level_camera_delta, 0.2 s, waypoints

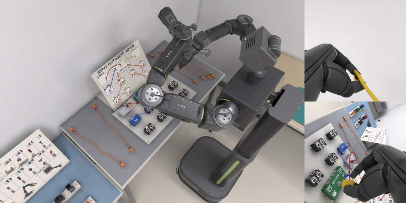R 157 975 885, -26 94 22, -66 0 -75, 8, tips 13 25 104, 13 53 106, 5 38 53, -9 36 47, -18 35 43. L 46 645 924, -28 52 81, 44 82 -37, 2, tips 14 -29 105, 13 -49 105, 5 -38 53, -9 -36 47, -18 -35 42. Base. Camera 2067, -1 84 55, 100 2 0

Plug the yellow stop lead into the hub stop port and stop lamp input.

R500500500500500500513t500491500i500511500m500499504r500499503l501498504 L500500500500500500498t503480492i503520491m500500500r500500500l500500500 B500500500
